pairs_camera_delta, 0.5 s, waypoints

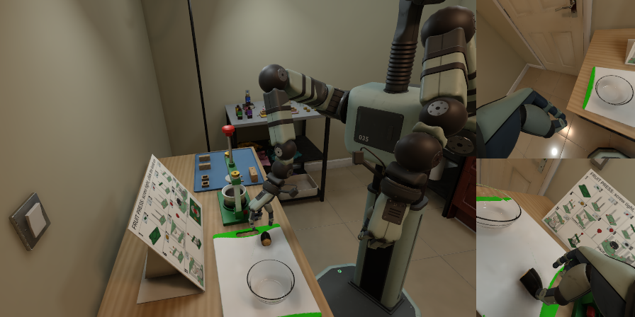R 79 223 920, 13 95 27, -96 19 -20, 30, tips 13 10 105, 13 68 105, 5 37 62, -8 34 55. L 259 162 569, -6 60 80, 34 -74 58, 0, tips 12 -31 104, 16 -40 105, 6 -37 58, -8 -35 51. Base. Camera 1529, -7 -89 -45

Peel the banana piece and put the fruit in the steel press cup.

R: position x=+12 y=+39 z=+18 rotation rx=+0.6 ry=+7.1 rz=+3.5 grip=-2 thumb thumb_x=+0 thumb_y=+1 thumb_z=+0 index index_x=+0 index_y=-1 index_z=+0 middle middle_x=+0 middle_y=+0 middle_z=+1 ring ring_x=+0 ring_y=+0 ring_z=+0 | L: position x=+0 y=+1 z=-1 thumb thumb_x=+1 thumb_y=-4 thumb_z=-1 index index_x=+0 index_y=-1 index_z=+0 middle middle_x=+0 middle_y=+0 middle_z=+0 ring ring_x=+0 ring_y=+0 ring_z=+0 | base forward=+0 left=+0 turn_left=+0.0
